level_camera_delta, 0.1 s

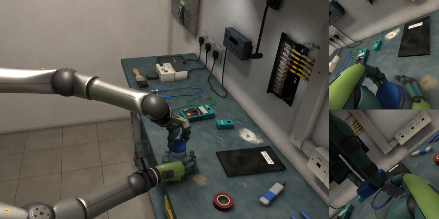R 80 727 812, 30 15 94, 95 -13 -28, 65, tips 16 7 124, 21 87 126, 4 86 126, -13 87 121, -27 83 111. L 65 660 785, 1 100 -1, -64 0 -77, 48, tips 15 -14 124, 23 -78 125, 6 -77 125, -10 -43 56, -22 -42 51. Camera 784, 2 55 83, 100 -3 0

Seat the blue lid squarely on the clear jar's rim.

R500500500500500500497t499499500i500497500m500495500r500495500l499507498 L500500500500500500485t504458486i498524494m500521493r500500500l500500500
